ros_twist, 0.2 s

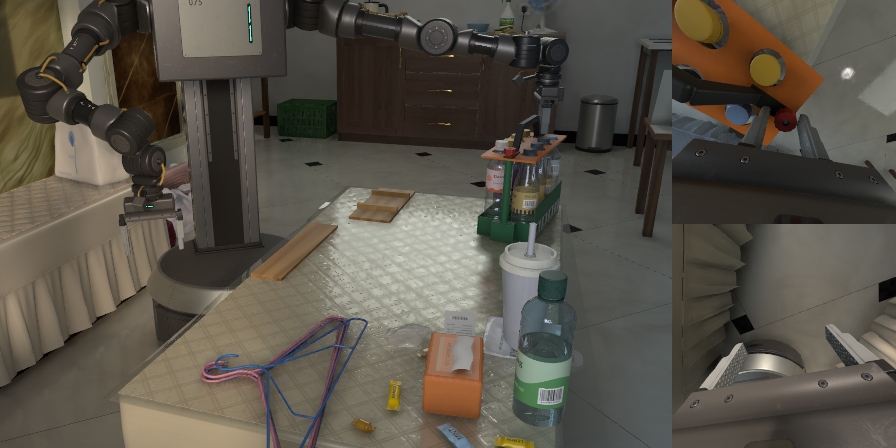R 475 -231 41, 0 0 -100, 0 -100 0, 110. L 394 849 235, 0 0 -100, -91 42 0, 39. Base. Camera 1910 -208 584, -90 27 -34, 29 96 -1

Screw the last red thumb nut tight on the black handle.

right_twist: {linear: {x: 0.000, y: 0.000, z: 0.000}, angular: {x: 0.00, y: 0.00, z: 0.00}}
right_gripper: {position: 0.110}
left_twist: {linear: {x: -0.003, y: -0.006, z: -0.002}, angular: {x: 0.00, y: 0.00, z: 1.01}}
left_gripper: {position: 0.039}
cmd_vel: {linear: {x: 0.000, y: 0.000}, angular: {z: 0.00}}
